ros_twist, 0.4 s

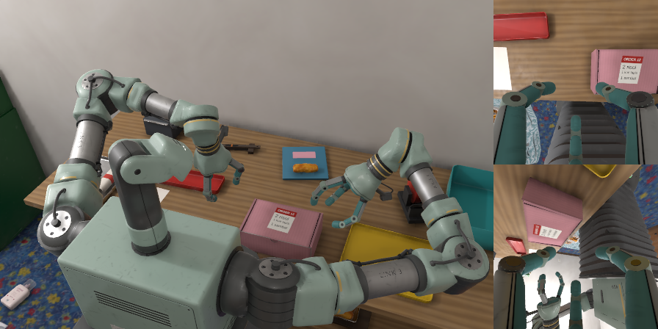R 405 -236 196, -31 63 -72, -94 -6 35, 69, tips 0 -43 147, 37 21 146, -37 21 146. L 402 54 200, 21 0 -98, 49 -86 11, 70, tips 0 43 146, 37 -22 147, -37 -21 147. Base. Camera -406 -382 1017, 71 31 -64, 36 -93 -5

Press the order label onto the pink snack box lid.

finished: true
